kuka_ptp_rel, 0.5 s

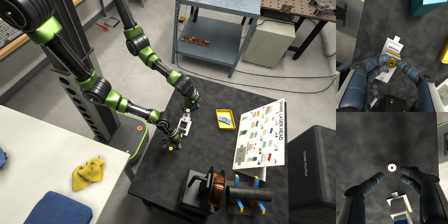R joints -7 12 60 -22 -39 -144, 573 -185 62, -3 1 -100, -96 26 3, 36, tips 0 -27 146, 12 26 146, -12 26 146. L joints -25 21 66 -29 -61 -127, 604 29 163, -5 -1 -100, 94 34 -5, 13, tips 0 16 144, 12 -15 145, -12 -14 146. Torso joints 843. Base. Camera 664 -604 1054, -16 53 -83, 94 34 4

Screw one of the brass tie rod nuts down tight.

R: PTP_REL {A1 -0.03, A2 0.05, A3 -0.09, A4 -0.05, A5 0.01, A6 0.06}
R: GRIP(36.0)
L: PTP_REL {A1 2.34, A2 -1.63, A3 2.39, A4 15.29, A5 5.88, A6 -27.19}
L: GRIP(0.5)
L: SET_thumb({thumb_x 0.0, thumb_y 2.4, thumb_z 1.3})
L: SET_index({index_x 0.0, index_y -0.9, index_z 0.0})
L: SET_middle({middle_x 0.0, middle_y -1.0, middle_z 0.0})
SET_base({forward 0.0, left -0.2, turn_left -0.05})
